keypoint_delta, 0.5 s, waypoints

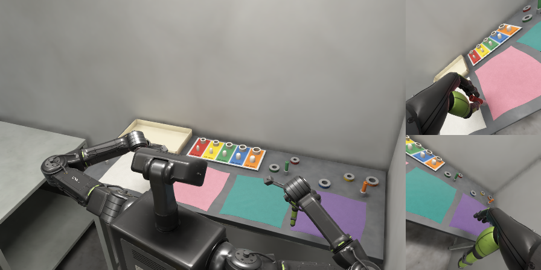R 286 1006 962, 0 100 0, 56 0 83, 96, tips 15 -12 123, 21 106 124, 4 106 125, -13 107 122, -28 104 102. L -228 1036 1271, 0 100 0, -37 0 -93, 6, tips 15 -34 124, 24 -55 125, 6 -56 125, -10 -43 56, -22 -42 51. Base. Camera 1172, -3 57 82, 100 5 0

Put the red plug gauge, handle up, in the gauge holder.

R501500501 L598492493499500507499500494t501485495i499506498m500507497r500500500l500500500 B500500500
